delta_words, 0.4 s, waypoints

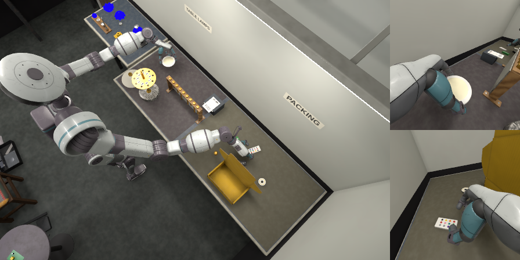R 350 1644 465, 60 77 20, 32 -1 -95, 34, tips 23 21 139, 23 96 141, 9 54 93. L -242 1595 1183, 13 79 -60, -98 1 -19, 68, tips 23 2 154, 21 -115 155, 9 -56 79. Base. Camera 1711, -2 94 35, 100 2 0

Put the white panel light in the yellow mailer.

R right 37 down 52 away 9 tipaway 0 open 1t500500500i500500499m500500500 L right 0 close 15t500489501i501510501m500500500
